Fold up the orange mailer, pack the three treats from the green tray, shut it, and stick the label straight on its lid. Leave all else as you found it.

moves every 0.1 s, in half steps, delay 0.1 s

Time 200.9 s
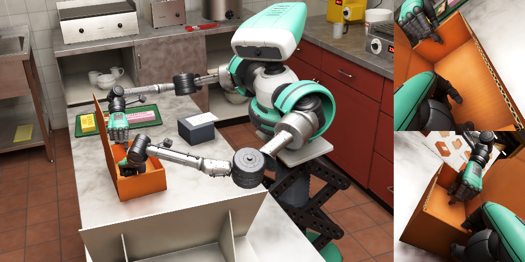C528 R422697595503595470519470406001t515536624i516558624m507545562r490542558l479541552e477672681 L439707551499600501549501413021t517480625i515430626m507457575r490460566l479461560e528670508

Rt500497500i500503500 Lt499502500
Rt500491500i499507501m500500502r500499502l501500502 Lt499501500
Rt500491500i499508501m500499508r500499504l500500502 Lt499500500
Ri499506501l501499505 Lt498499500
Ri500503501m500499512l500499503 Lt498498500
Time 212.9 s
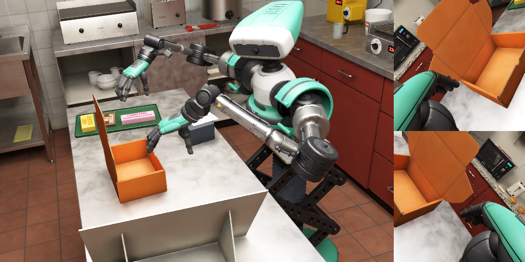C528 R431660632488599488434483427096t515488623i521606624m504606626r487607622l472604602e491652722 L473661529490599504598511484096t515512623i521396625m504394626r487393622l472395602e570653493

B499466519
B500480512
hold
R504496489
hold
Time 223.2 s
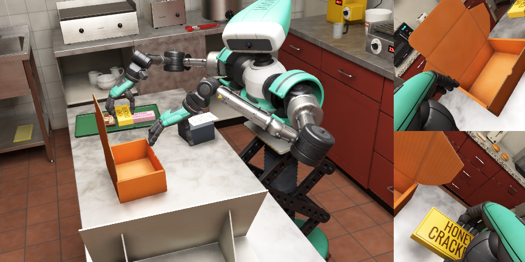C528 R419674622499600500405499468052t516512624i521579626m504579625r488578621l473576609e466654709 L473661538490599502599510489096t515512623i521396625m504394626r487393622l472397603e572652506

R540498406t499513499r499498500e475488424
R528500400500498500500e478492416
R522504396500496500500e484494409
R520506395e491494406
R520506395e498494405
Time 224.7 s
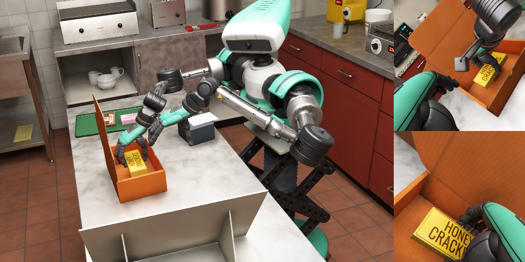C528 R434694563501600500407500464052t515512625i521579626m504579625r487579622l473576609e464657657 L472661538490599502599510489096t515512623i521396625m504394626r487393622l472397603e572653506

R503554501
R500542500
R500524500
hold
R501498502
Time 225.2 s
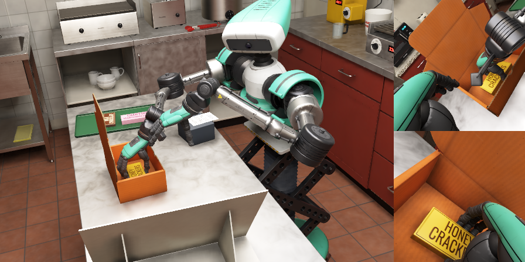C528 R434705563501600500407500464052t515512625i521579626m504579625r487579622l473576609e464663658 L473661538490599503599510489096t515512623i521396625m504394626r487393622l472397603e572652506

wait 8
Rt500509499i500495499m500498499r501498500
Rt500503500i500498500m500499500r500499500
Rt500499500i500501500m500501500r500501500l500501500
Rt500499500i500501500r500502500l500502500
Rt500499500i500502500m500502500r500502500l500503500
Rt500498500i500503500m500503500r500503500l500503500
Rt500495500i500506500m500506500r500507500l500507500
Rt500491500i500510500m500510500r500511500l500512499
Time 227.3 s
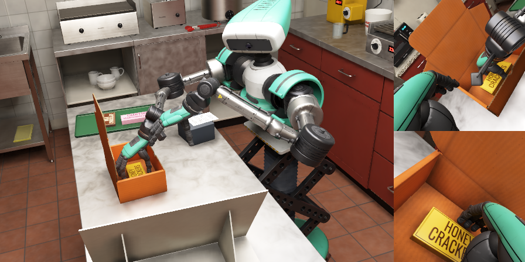C528 R434705563500600500407500464075t515501625i521592626m504591625r487592622l472591608e464663658 L473661538490599503599510489096t515512623i521396625m504394626r487393622l472397603e572652506

R500410500t500494500i500507500m500507500r501507500l500507497e497454493
R500410500l500506498e499452492
R500408500r500504500e501454488
R499416507500498500500t500502500i500497500m500497500r500497500l500498501e501460497
R496448545500484500500i500499500m500499500
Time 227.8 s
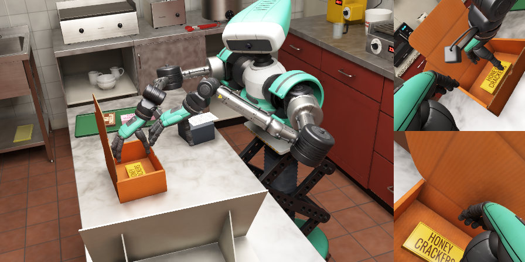C528 R434683563500600500407500464088t515495625i521599626m504598626r488599622l472599605e464653656 L473661538490599503599510489096t515512623i521396625m504394626r487393622l472397603e572653506

R491482589500470500500t500507501i499497501m500498500
R486502613500462500500t500502500i500498500m500498500
R486504618500460500500t500502500i500498500m500499500
R489506614500460500500t500498499i500501499m500498500e502518630
R490506611500460500500m500499500
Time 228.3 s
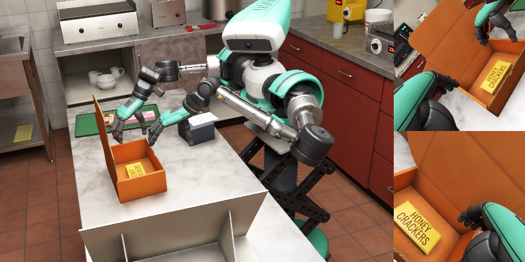C528 R432677584500600500419499442079t515500625i521594626m504595626r488595622l472596606e460654680 L473661538490599503599510489096t515512623i521396625m504394626r487393622l472397603e572652506

R490504611501460497500t500504500i500498500m500498500
R489504614501462497500t500501500i500498500m500499500
R487504615499462498500l500499501
R487506615499460498500m500501500
R489504614500460500500l500499500
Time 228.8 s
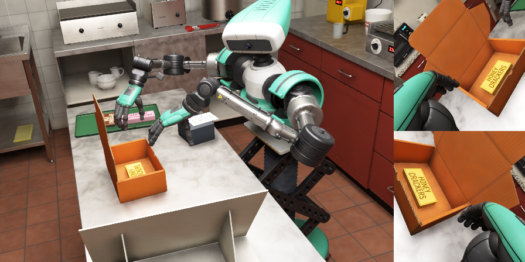C528 R429678614500600500444500417078t515501625i521594625m504593626r488595622l472596607e466658710 L473661538490599503599510489096t515512623i521396625m504394626r487393622l472397603e572653506

R488504612500462500500e548492575
R488504612502462499500
R488504612501462497500
R488504612499460498500
R488504612500460500500
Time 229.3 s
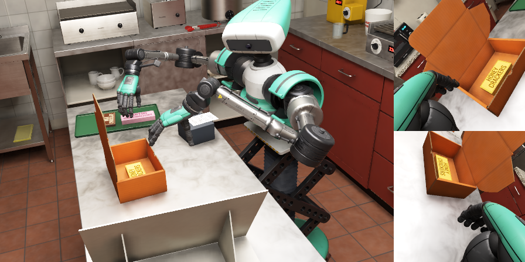C528 R426679644500600500476500403079t515500624i521594625m504594626r488595622l473592608e479657729 L473661538490599503599510489096t515512623i521396625m504394626r487393622l472397603e572653506

R488504612502462499500
R488506612502462499500
R488506612501460497500
R489506605501464497500
R492502567502478499500
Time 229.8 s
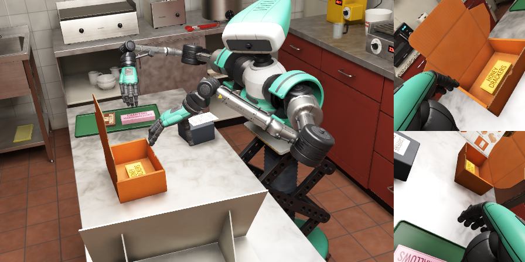C528 R423680673500600499512500401079t515500624i521594625m504594626r488595622l473592608e485656736 L473661538490599503599510489096t515512623i521396625m504394626r487393622l472397603e572653506

R498502525502492499500
R501502502502498499500
hold
R500500500
hold
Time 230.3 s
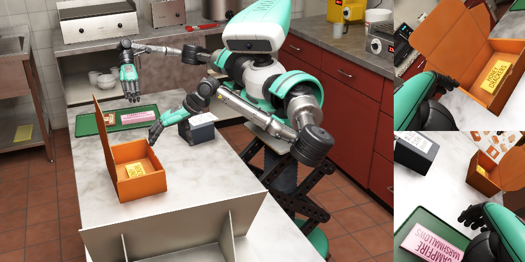C528 R422680682500600500522500403079t515500624i521594625m504594626r488595622l473592608e486656736 L473661538490599503599510489096t515512623i521396625m504394626r487393622l472397603e572653506

hold
hold
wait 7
R497540499
R497580499500498500500
R499592498
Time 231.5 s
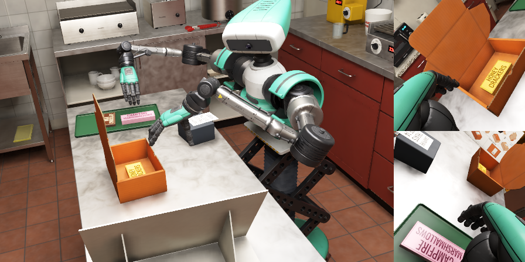C528 R422686681500600500522500403079t515500624i521594625m504594626r488595622l473592608e486656736 L473661538490599503599510489096t515512623i521396625m504394626r487393622l472397603e572653506

R499580498
R499568498e506502504
R500554500
R500530500
hold
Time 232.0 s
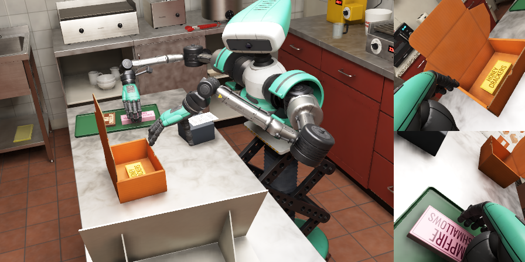C528 R422705681500600500523500403079t515500624i521594625m504594626r488595622l473592608e487658737 L473661538490599503599510489096t515512623i521396625m504394626r487393622l472397603e572652506

hold
Rt500503500i500497500m500498500r500498500l499497501
Rt500508500i500492500m500492500r500492500l499491501
Rt500512500i500488500m500488500r500489500l499488500
Rt500511500i500488500m500488500r500489500
Rt500511500i500488500m500488500r500488500l500492499
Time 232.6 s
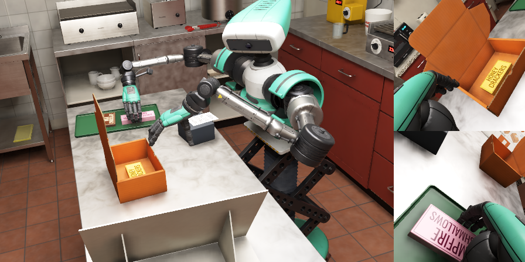C528 R422705681500600500523500403065t515507625i521586625m504587626r488588622l472582610e488658737 L473661538490599502599510489096t515512623i521396625m504394626r487393622l472397603e572653506

Rt500505500m500488500r500488500
Rt500502500i500500499m500501500r500495500l500501500
Rt500508499i500500499m500502499r500499500
Rt499511499i500499500r500500499
Rt499512499i500496500m500498499r500500499l500501500
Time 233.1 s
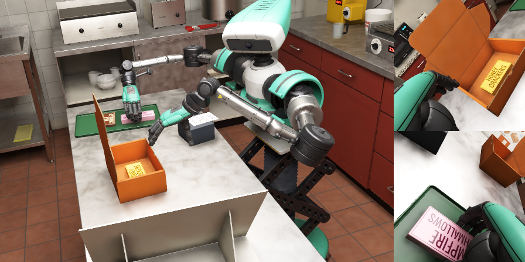C528 R422705681500600500523500403055t516510625i521580625m504580626r488578622l472577609e488658737 L473661538490599503599510489096t515512623i521396625m504394626r487393622l472397603e572653506

Ri500494500m500496499l500498500
Rr500499500
Rr500499500
Ri500495500
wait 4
R500464500500508500500
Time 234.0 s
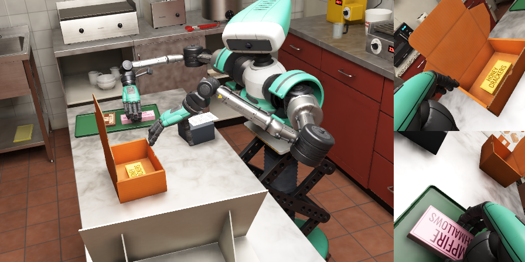C528 R422705681500600500523500403053t515512624i521580626m504580625r487580622l472576609e488658737 L473661538490599502599510489096t515512623i521396625m504394626r487393622l472397603e572653506

R502428499500516500500
R502418490500522500500
R504430474500524500500
R504448450500528500500
R506464430500532500500
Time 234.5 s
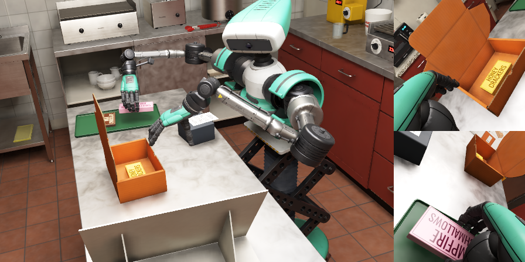C528 R422690679500600500509500400053t515512624i521580626m504580625r487580622l472576609e489655739 L473661538490599502599510489096t515512623i521396625m504394626r487393622l472397603e572653506

R508478414500536500500
R509484406500536500500
R512486403500536500500
R512484403500536500500
R509484402500536500500e463504466
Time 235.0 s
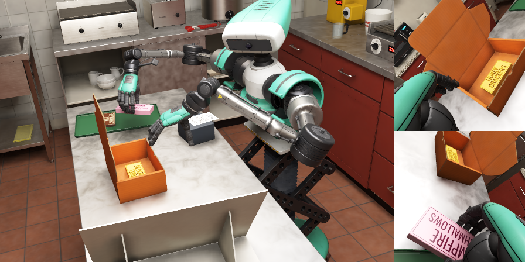C528 R424684656500600500477500403053t515512624i521580626m504580625r487580622l472576609e485657735 L473661538490599502599510489096t515512623i521396625m504394626r487393622l472397603e572653506

R509486402500536500500
R510486404500536500500
R512486403498536501500
R512486403498538501500
R510486404500536500500
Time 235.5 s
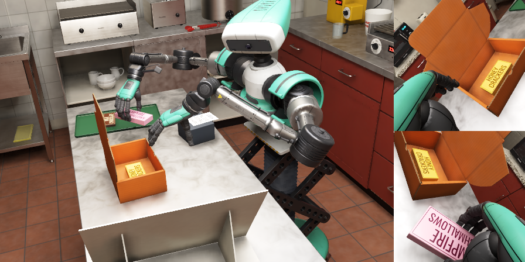C528 R426680631500600500447500415053t515512624i521580626m504580625r487580622l472576609e474658723 L473661538490599502599510489096t515512623i521396625m504394626r487393622l472397603e572653506

R511488401500534500500
R512490399500532500500
R512494399500528500500e466488402
R514496398501526502500e473484398
R514494398501526502500e480484395
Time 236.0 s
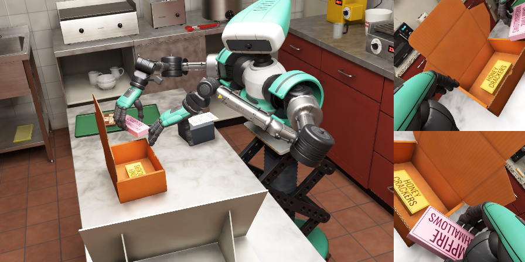C528 R429678604501600500424501435053t515512624i521580626m504580625r487580622l472576609e462657699 L473661538490599502599510489096t515512623i521396625m504394626r487393622l472397603e572653506

R514496398500524500500e489486391
R513496396498524501500e497484390
R515496395499526503500
R514496398501526502500
R513500405500522500500
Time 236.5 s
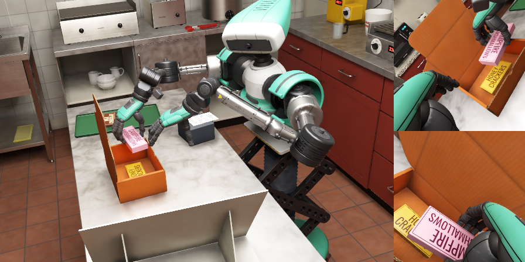C528 R433677577500600500411500454053t515512624i521580626m504580625r487580622l472576609e460653670 L473661538490599502599510489096t515512623i521396625m504394626r487393622l472397603e572653506

R508536440498514501500
R504572479
R499586503e497538512
R498578505e497532514
R501564502e500526509
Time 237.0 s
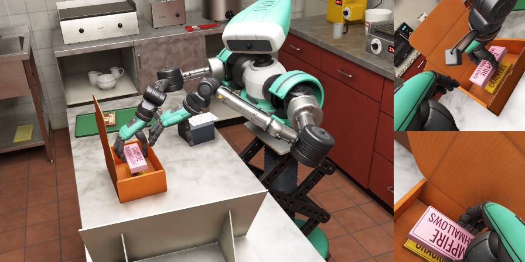C528 R434689563500600500407500464053t515512624i521580626m504580625r487580622l472576609e464656656 L473661538490599503599510489096t515512623i521396625m504394626r487393622l472397603e572653506

R504550500
R503528501
hold
hold
hold
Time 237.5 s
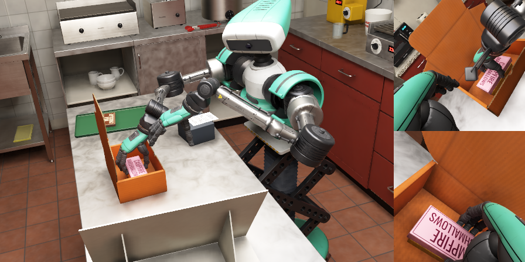C528 R435699563500600500407500464053t515512624i521580626m504580625r487580622l472576609e464661658 L473661538490599503599510489096t515512623i521396625m504394626r487393622l472397603e572653506

hold
R500500500
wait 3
Rt500506500i499497500m500498500r501499500
Rt500501500i500499500m500499500r500499500
Rt500499500i500501500m500501500r500501500l500501500
Rt500499500i500502500m500502500r500502500l500502500
Rt500498500i500503500m500503500r500503500l500503500
Rt500498500i500503500m500503500r500503500l500503500
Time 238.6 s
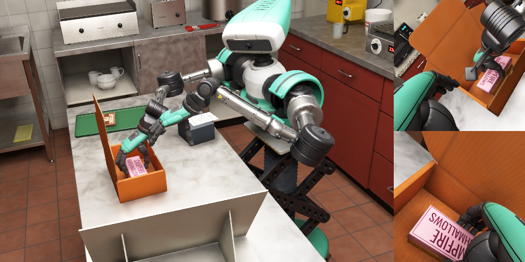C528 R435700563500600500407500464057t515510624i521582626m504582625r488582622l472578609e464661658 L473661538490599503599510489096t515512623i521396625m504394626r487393622l472397603e572653506

Rt500494500i500507500m500507500r500508500l500510500
Rt500492500i500508500m500508500r500509500l500515499
Rt500494500
hold
hold
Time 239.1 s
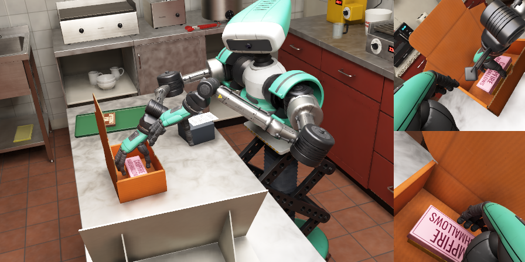C528 R434700563500600500407500464074t515502624i521591626m504591625r488592622l472594608e464661657 L473661538490599503599510489096t515512623i521396625m504394626r487393622l472397603e572653506

hold
R500482500t500496500i500505500m500505500r500505500l500503499
R500442500t500493500i500507500m500507500r500507500l500505498
R500404500t500494500
R500388500
R498404516t500504500i500496500m500497500r500496500l501497501e497452503
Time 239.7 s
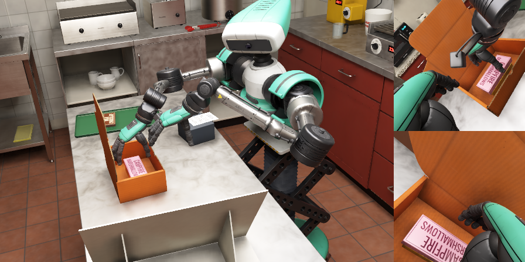C528 R434686563500600500407500464088t515495624i521598626m504598625r488598622l472598606e464657657 L473661538490599503599510489096t515512623i521396625m504394626r487393622l472397603e572653506

R488444558t500505501i500498500m501498500r500496500
R481478596t500501500i500501500r500499500l501500500
R477492613t500499500i500501500r500499500l500500501
R479494612t500504500i500497500m500498500
R480494609t500502500i500497500l500499500e497504602
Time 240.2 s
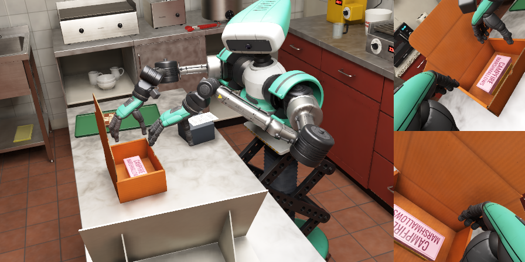C528 R431675583500600499407499464083t515498625i521597626m504596625r488595622l473596606e460652671 L473661538490599503599510489096t515512623i521396625m504394626r487393622l472397603e572653506

R480494609t500502500i500501500
R481492611t500498499i500501499
R478494610t500501500i500499500m500499500
R472496606t500506500i500496500m500498500l500500501
R466502602502502499500t499500500i500499500m499500500l500498501
